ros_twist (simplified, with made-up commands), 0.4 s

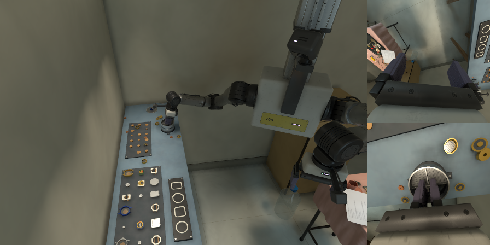R 43 -657 58, 12 -22 -97, -88 -48 0, 11. L 580 62 386, 0 0 -100, 0 -100 0, 94. Camera 1078 -129 914, -74 -30 -60, -36 93 -1

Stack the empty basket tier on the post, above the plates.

right_twist: {linear: {x: 0.000, y: 0.000, z: -0.010}, angular: {x: 0.00, y: 0.00, z: 0.00}}
right_gripper: {position: 0.026}
left_twist: {linear: {x: 0.000, y: 0.000, z: 0.000}, angular: {x: 0.00, y: 0.00, z: 0.00}}
left_gripper: {position: 0.094}
